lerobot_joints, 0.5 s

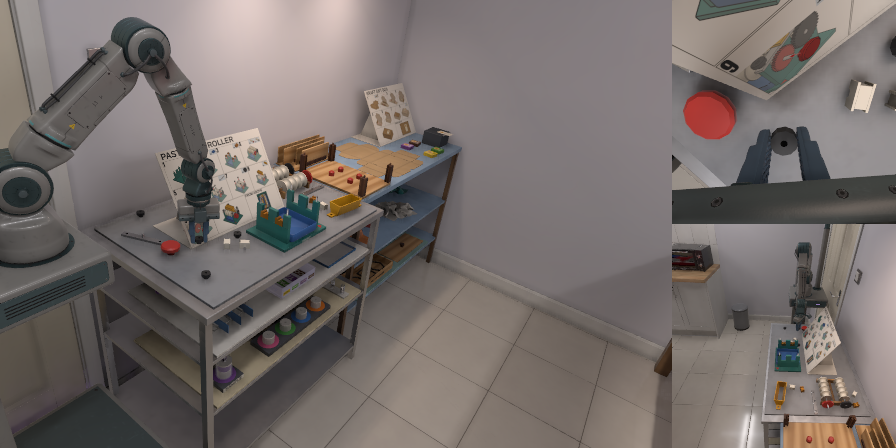R joints 16 40 7 123 -13 18 -55, 467 -64 68, -1 1 -100, 84 -54 -1, 24. Torso joints 595. Base. Camera -294 -1007 804, 74 47 -48, 58 -81 12
{"j1.pos": 15.6, "j2.pos": 40.0, "j3.pos": 7.4, "j4.pos": 122.7, "j5.pos": -12.7, "j6.pos": 18.4, "j7.pos": -55.5, "grip.pos": 22, "t1.pos": 595.3, "forward.pos": 0.0, "left.pos": 0.0, "turn_left.pos": 0.0}

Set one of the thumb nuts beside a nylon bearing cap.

{"j1.pos": 14.8, "j2.pos": 45.6, "j3.pos": 5.6, "j4.pos": 118.6, "j5.pos": -13.9, "j6.pos": 16.3, "j7.pos": -55.2, "grip.pos": 1, "t1.pos": 595.3, "forward.pos": 0.2, "left.pos": 0.0, "turn_left.pos": 0.0}
